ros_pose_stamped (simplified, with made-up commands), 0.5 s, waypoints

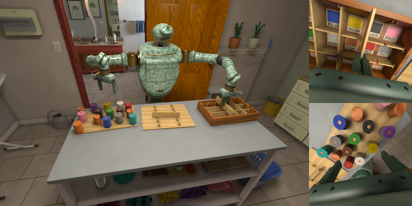R 371 -451 1032, -1 0 -100, -65 -76 1, 110. L 554 377 925, -1 0 -100, -6 -100 0, 4. Base. Camera 1301 -377 1492, -82 23 -53, 25 97 2
right_pose: {position: {x: 0.3713, y: -0.4508, z: 1.0323}, orientation: {x: 0.938, y: -0.345, z: -0.006, w: 0.003}}
right_gripper: {position: 0.1100}
left_pose: {position: {x: 0.5540, y: 0.3768, z: 0.9247}, orientation: {x: -1.000, y: 0.029, z: 0.003, w: 0.001}}
left_gripper: {position: 0.0039}
base: {forward: 0.0000, left: 0.0000, turn_left: 0.000}

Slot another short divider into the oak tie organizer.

right_pose: {position: {x: 0.3712, y: -0.4509, z: 1.0322}, orientation: {x: 0.938, y: -0.345, z: -0.006, w: 0.003}}
left_pose: {position: {x: 0.5530, y: 0.3767, z: 0.9120}, orientation: {x: -1.000, y: 0.029, z: 0.002, w: 0.000}}
left_gripper: {position: 0.0000}
base: {forward: 0.0001, left: 0.0000, turn_left: 0.000}
